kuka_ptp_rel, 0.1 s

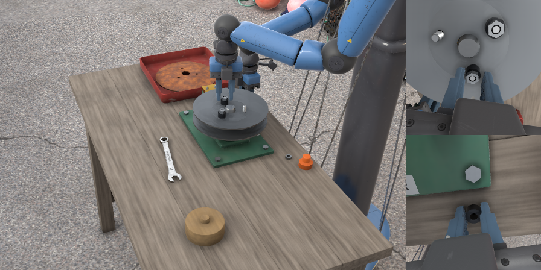R joints -3 -27 104 0 -76 0, 247 -206 16, 1 0 -100, 5 -100 0, 23. L joints -44 11 90 0 -101 115, 387 -81 145, 0 0 -100, 95 -32 0, 27. Torso joints 805. Base. Camera 980 1178 994, -31 -75 -58, -93 38 1

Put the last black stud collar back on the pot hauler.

R: GRIP(0.2)
L: PTP_REL {A1 0.10, A2 -0.12, A3 0.10, A4 0.02, A5 0.02, A6 2.47}
L: GRIP(0.0)
